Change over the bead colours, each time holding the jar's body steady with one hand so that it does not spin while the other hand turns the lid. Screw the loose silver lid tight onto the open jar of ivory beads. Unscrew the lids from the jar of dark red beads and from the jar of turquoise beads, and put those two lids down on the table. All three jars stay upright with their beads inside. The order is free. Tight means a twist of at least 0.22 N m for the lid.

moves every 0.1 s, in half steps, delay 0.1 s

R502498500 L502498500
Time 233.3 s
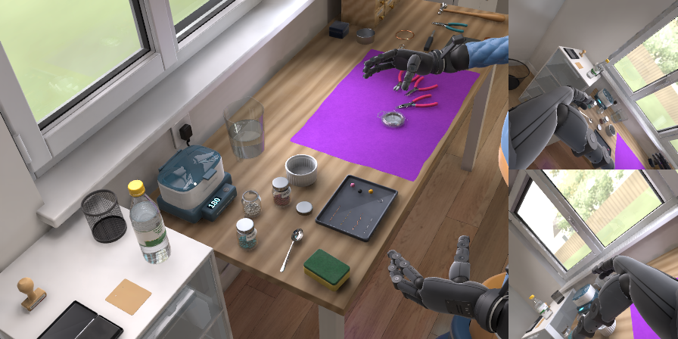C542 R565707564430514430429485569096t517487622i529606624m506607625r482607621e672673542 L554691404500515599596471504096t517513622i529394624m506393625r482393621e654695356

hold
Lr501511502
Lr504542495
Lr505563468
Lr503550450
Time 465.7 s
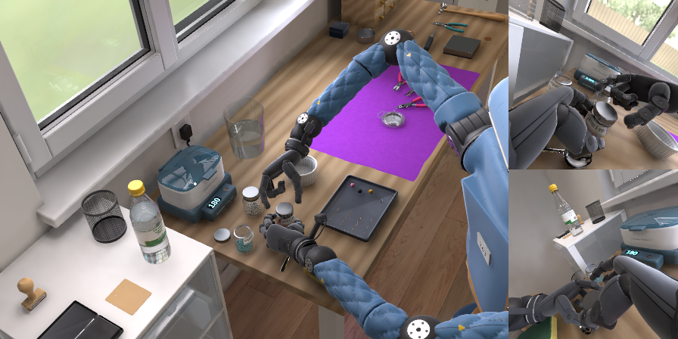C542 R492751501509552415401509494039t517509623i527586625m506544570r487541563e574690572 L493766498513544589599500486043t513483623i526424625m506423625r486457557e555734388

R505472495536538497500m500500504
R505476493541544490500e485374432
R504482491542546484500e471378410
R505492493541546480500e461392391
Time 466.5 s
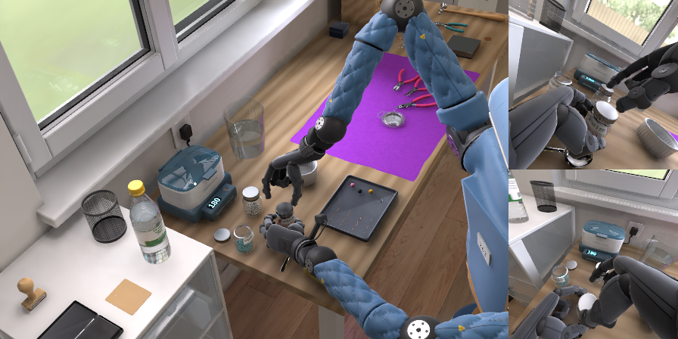C542 R492746500484591463423512562035t517511623i527582625m506544575r487541566e567648539 L493766497513544589599500486043t515483623i526424625m506423625r486457557e555734388

R502502489536546475500e427538467
R502500489536544475500e421552470
R502498489532542478500e421562470
R503498493524530485500e443548478
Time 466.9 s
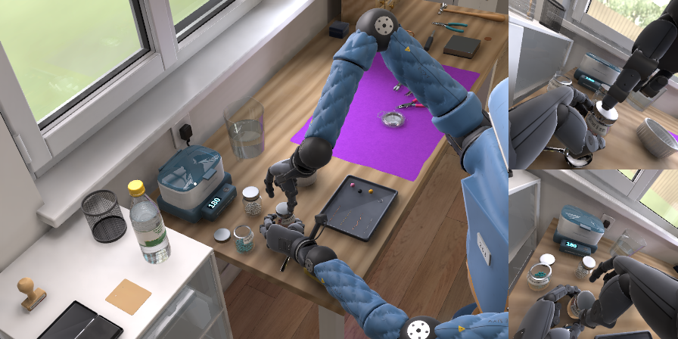C542 R492747499495600493451504587035t517511623i527582625m506544575r487541566e553654531 L493766497513544589599500486043t515483623i526424625m506423625r486457557e555734388

R502498500511514494500 L506498499
hold
hold
Lt510445473i498529491m499528489
hold
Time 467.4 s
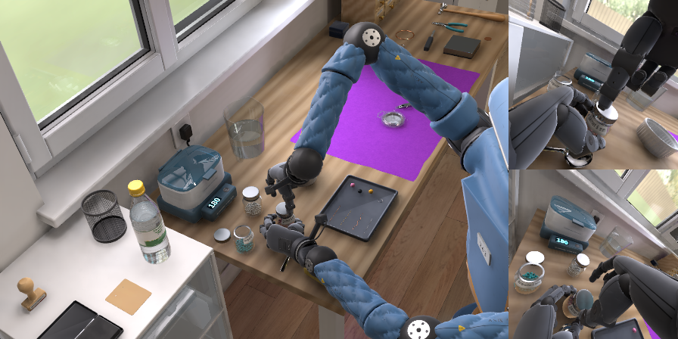C542 R493748499500600501460499592035t517511623i527582625m506544575r487541566e546660528 L493766498513544589599500486043t515483623i526424625m506423625r486457557e555734388

hold
Rt500497501i500504501m500500505
Rt500490501i501513501m500505524
Rt500482500i502517500m500529543
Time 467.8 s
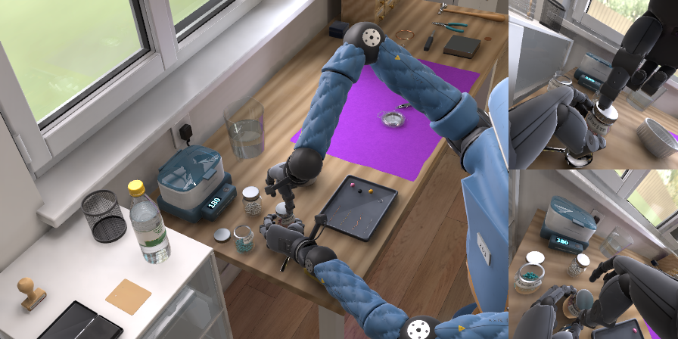C542 R493748499500600500460499592036t517510623i527583625m506544576r487541566e546660528 L493766497513544589599500486043t516483623i526424625m506423625r486457557e555734388

Rt500481498i501515499m500551542
Rt500487497i501512497m500551524
Rm500536505
Rt500497499m500517499
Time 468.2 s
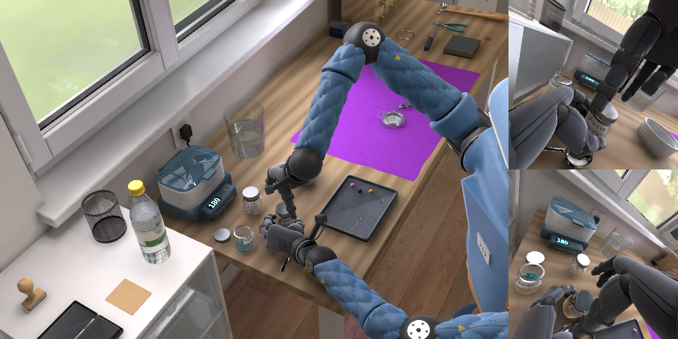C542 R492748499500600500460499592090t517490623i529603624m506590625r487541566e546660528 L493766498513544589599500486043t516483623i526424625m506423625r486457557e555734388

hold
hold
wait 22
Lt510445473i498529491m499528489
hold
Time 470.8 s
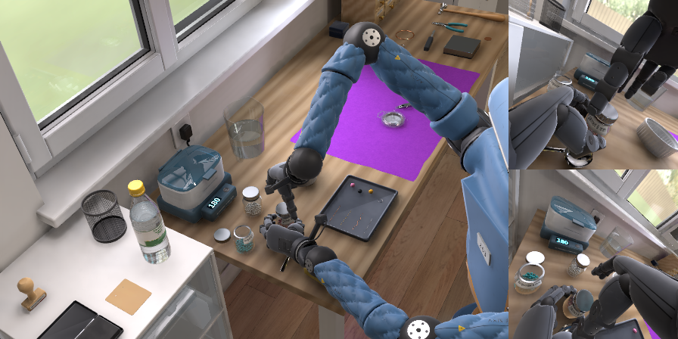C542 R492748499500600500460499592096t516487622i529602625m506607625r487541566e546660528 L493766498513544589599500486043t516483623i526424625m506423625r486457557e555734388

hold
hold
hold
hold
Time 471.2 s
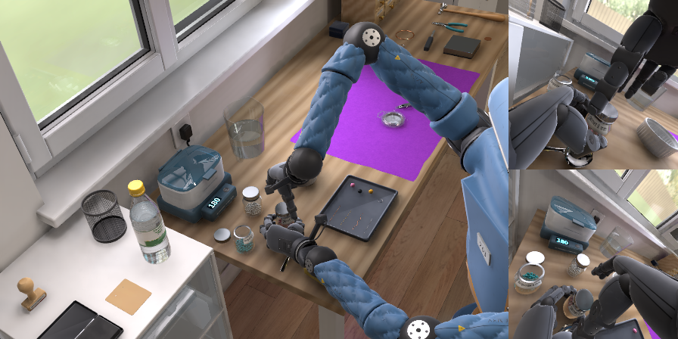C542 R492748499500600500460499592096t516487622i529602625m506607625r487541566e546660528 L493767498513544589599500486043t518483623i526424625m506424625r486457557e555734388

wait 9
Lt506444473i498529491m499527490
hold
Rt500511502i500498500m500495500
R504500501498498500500t500517502i499492500m500490500e494514511
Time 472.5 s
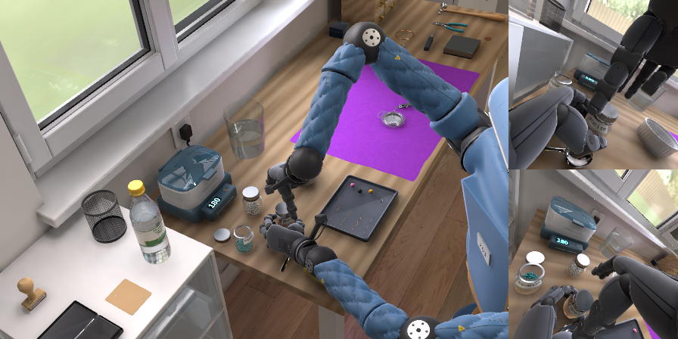C542 R493748499500600500460499592096t516487622i529602625m506607625r487541566e546660528 L493766498513544589599500486043t517483623i526424625m506424625r486457557e555734388

R504502501t500517501i499490499m500488500e492524520
R504502501t500512500i499493499m500488500e490522512
R502502500t500505500i499493499m500488500e491516504
R504502499t500504500m500494500e491516504
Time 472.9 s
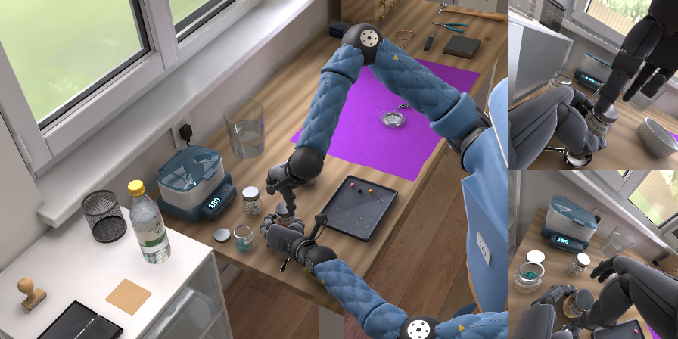C542 R493748499500600500459500591070t517506623i528591625m506594624r487541566e545663531 L493766498513544589599500486043t517483623i526424625m506424625r486457557e555734388

R502504500i500495500m500495500e489520506
R502504500t500505500i500499500m500499500e489522506
R502506498t501515499i500495500m500494499r500500499e489522506
R502506498t500501500i500499500m500499500r500500501e488520500
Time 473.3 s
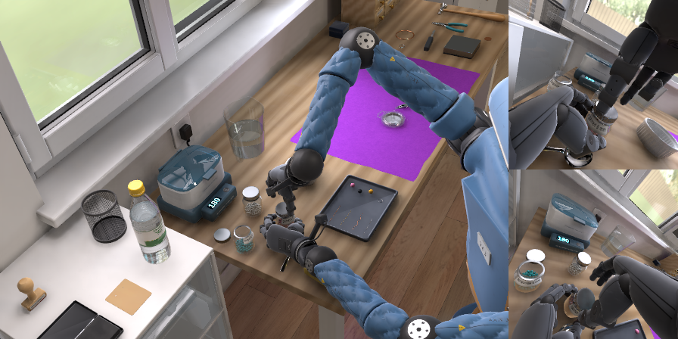C542 R493750499500600500459500591059t517510624i527586625m506586625r487541566e544666534 L493766498513544589599500486043t517483623i526424625m506424625r486457557e555734388

R502508498t500496500i500499500m500499500e490516500
R504510499e490518502
R504510499e489524504
R502508500e489524504
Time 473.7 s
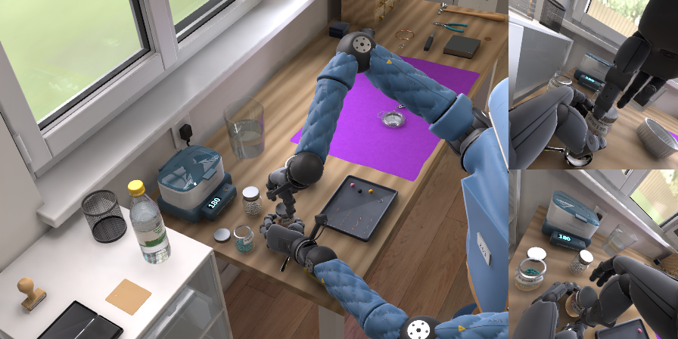C542 R493752499500600500459500591056t517511623i527584625m506584624r487541567e542670535 L493766498513544589599500486043t517483623i526424625m506424625r486457557e555734388

R502508500e490520502
R502506500500500500500e490522502
Re492518502
R502500500
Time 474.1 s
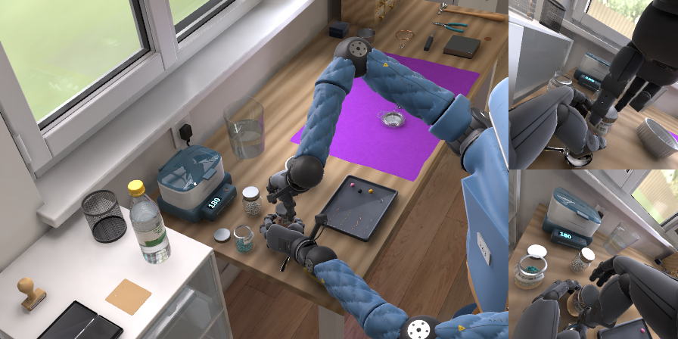C542 R493755499500600500459500591057t517510623i527584625m506584624r487541567e541674537 L493766498513544589599500486043t517483623i526424625m506424625r486457557e555734388

hold
hold
R504496497
Rt500505500i500495500m500496500
Rt500510500i499490500m500490500
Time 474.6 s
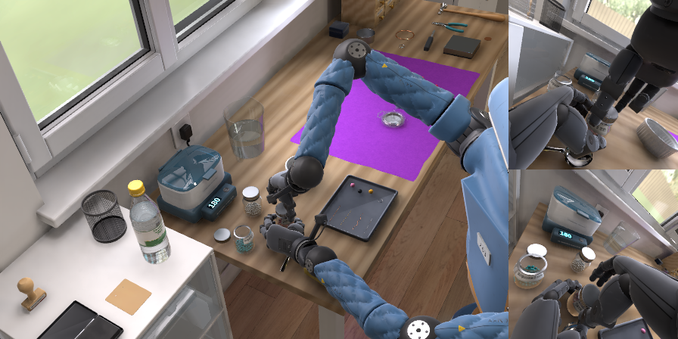C542 R493755499500600500459500591057t517510623i527584625m506584624r487541567e541675537 L493766498513544589599500486043t517483623i526424625m506424625r486457557e555734388

Rt500512500i499488500m500488500
Rt500511500i499488500m500488500
Rt501500500i500500499m500501500
Rt501513497i500495498m500497498r500500498
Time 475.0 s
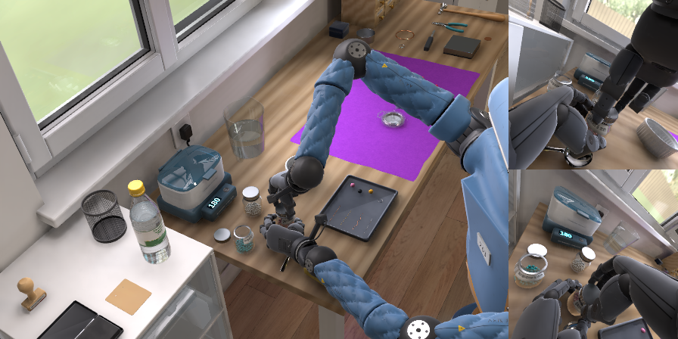C542 R493755499500600500459500591038t516519624i526573625m506573625r487541567e541675537 L493766498513544589599500486043t517483623i526424625m506424625r486457557e555734388

Rt503528492i499488497m500490496r500500497
Rt504537487i499483496m500484494
Rt504534489i499482496r500500497
Rt505536488i498478495m500481494r500500497
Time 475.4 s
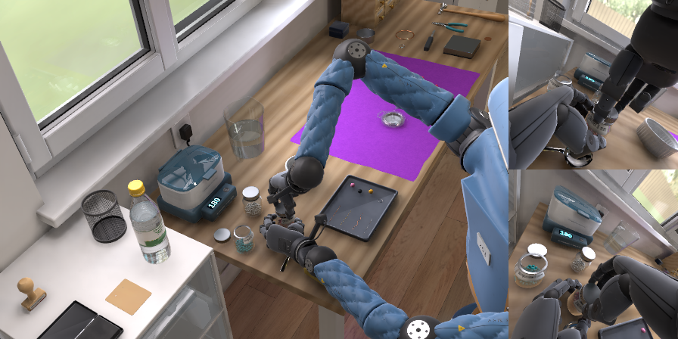C542 R493755499500600500459500591035t516521623i526574624m506573624r487541564e541675537 L493766498513544589599500486043t517483623i526424625m506424625r486457557e555734388

Rt505536487r500500497
Rt505532490i499482496m500485496r500500497
Rt504527493i499486497m500488497r500500497
Rm500488496
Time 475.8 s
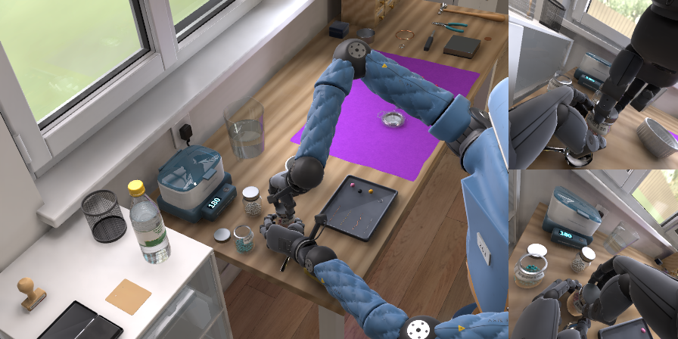C542 R493755499500600500459500591035t516521623i526572625m506572624r487541561e541675537 L493766498513544589599500486043t517483623i526424625m506424625r486457557e555734388

Rr500501497
hold
hold
R502496498500490500500r500501499
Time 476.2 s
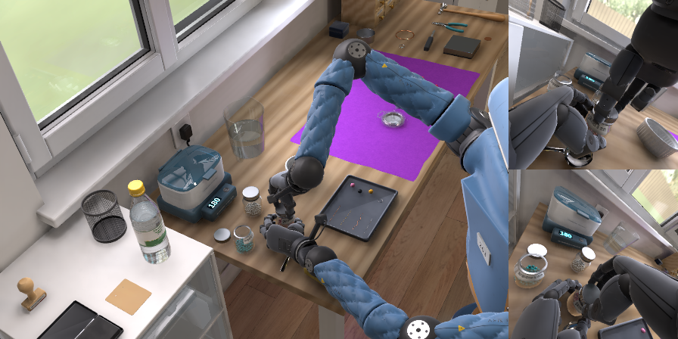C542 R493755499500600500459500591035t516520624i526572625m506572624r487542557e541675537 L493766498513544589599500486043t517483623i526424625m506424625r486457557e555734388

R504496497500476500500
R504496497500466500500
R502496500500462500500
R502496500500456500500
